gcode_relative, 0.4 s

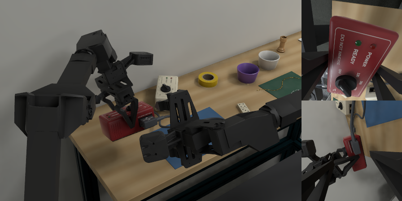R 325 93 166, 89 0 -45, -45 4 -89, 66. L 429 122 115, -33 -17 -93, 94 -8 -32, 62. Camera -203 456 711, 67 -43 -60, -54 -84 -1

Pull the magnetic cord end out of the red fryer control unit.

T1 G91 G1 X4.1 Y1.5 Z-2.3 A0.2 B-0.2 C0.4 S66.0
T2 G91 G1 X1.7 Y-0.9 Z9.5 A0.5 B4.3 C1.7 S57.0
